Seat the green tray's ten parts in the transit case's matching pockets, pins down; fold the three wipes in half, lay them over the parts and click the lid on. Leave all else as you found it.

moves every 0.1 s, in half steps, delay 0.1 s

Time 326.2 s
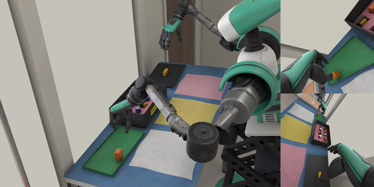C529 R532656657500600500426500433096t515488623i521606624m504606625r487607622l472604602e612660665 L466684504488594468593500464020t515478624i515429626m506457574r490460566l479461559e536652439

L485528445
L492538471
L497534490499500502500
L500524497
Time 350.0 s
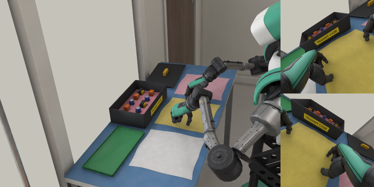C529 R551709591493599485409500542027t515517624i515576625m506543574r490540566l479539559e643688636 L532709547507598516591500458026t515481624i515424625m506456574r490460566l479461559e555680445

Lt500502501
Ri499500500
L502508501
R500506500498500499500 L502508501500500500500t500503500
R499506502498500496500 L500506500500500497500
L499506502498500496500t500504500
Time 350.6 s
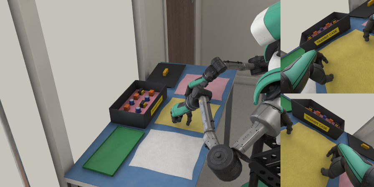C529 R551709591493598484409500542027t515517624i515576625m506543574r490540566l479539559e643688636 L532709547508598516590499457026t515481624i515424625m506456574r490460566l479461559e555680446

R500506500499502494500
R502506501 L502506501500500497500
R502506501498500496500i500501501
R502508501 Li500499501
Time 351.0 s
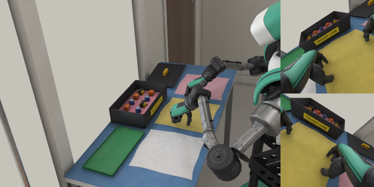C529 R551709591495599484409502542027t515517624i515576625m506543574r490540566l479539559e642688636 L531709547510598515590498457029t515484624i515424625m506456574r490460566l479461559e555680446

Lt500499500i500499501
L500506500498500499500t500498500
hold
Li500498500
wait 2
R500508500500500497500 L500508500500500500500
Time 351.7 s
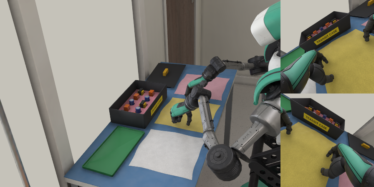C529 R551708591495598484409502542027t515517624i515576626m506543574r490540566l479539559e642688636 L532709547509598515591498458028t515483625i515424625m506456574r490460566l479461559e555680446

R502508501500500500500i499502500
hold
R500508500
hold
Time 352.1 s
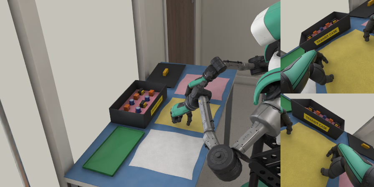C529 R551709591493598484409501542028t515517624i515576626m506543574r490540566l479539559e643688636 L532709547509598516591499458028t515483624i515424625m506456574r490460566l479461559e555680446

hold
Rt500503500i500497500 Lt500497500i500502500
Rt500505500i500494500 Lt500495500i500504500
Rt500505500 Li500505500
R502508501t500504500i500494500 Lt500494500
Rt500504500i500493500 Li500505500
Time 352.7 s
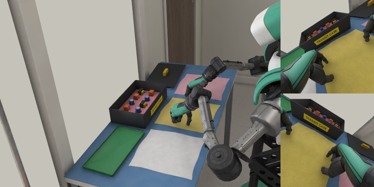C529 R551709591493598484409501542022t515522624i515575626m506543574r490540566l479539559e643688636 L531709547509598516591499457027t515482625i515425626m506456574r490460566l479461559e555680446

Rt500504500i500493499 Lt500494500i500506500
Rt500504500i500497499 Lt500493500
Rt500504500 Lt500493499i500502499
Rt500504500 Lt500492499
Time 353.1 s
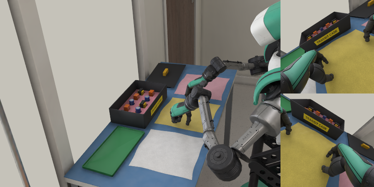C529 R551709591493598484409501542018t515526624i515574626m506543574r490540566l479539559e643688636 L531709547509598516590499457025t515481625i515426626m506456574r490460566l479461559e555680446

Rt500504500i500499500 Lt500495499
Rt500504500i500499500 Lt501487497i502513498m500500499r500500499l500500499
Rt500504500i500499500 L499506502t502476493i503523494m500500497r500500497l500500498
Ri500499500 Lt503467489i504529490l501500497
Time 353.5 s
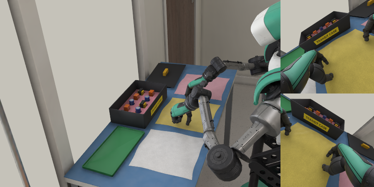C529 R551709591493598484409501542014t515531624i515575626m506543574r490540566l479539559e643688636 L532709547510598515590498457016t515476624i516434624m506456573r490460565l479461559e555680446

Rt500504500 Lt502474490i503521491m500500497r500500497l501499497
R500510500t500505500 Lt501485494i502513495m500500497r500500497
R500500500500500500500 Lt499511505i498490505m500500503r500500503l500500503
Rt500503499i500498500 Lt499509505i497491505
